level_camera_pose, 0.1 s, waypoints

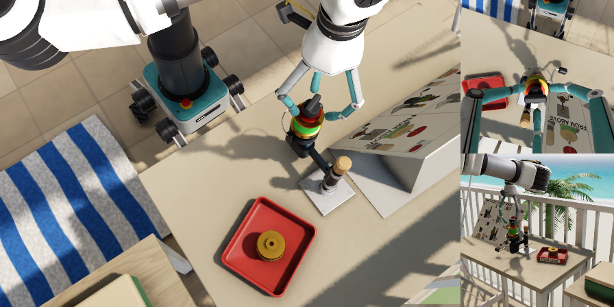R 121 581 324, 0 100 0, 94 0 35, 52, tips 0 -32 199, 28 16 199, -28 16 200. Camera 796, -4 93 37, 100 4 0
R530645331500600500594500535052t500500500i500500500m500500500

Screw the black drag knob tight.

R533643336500600500594500535052t500501499
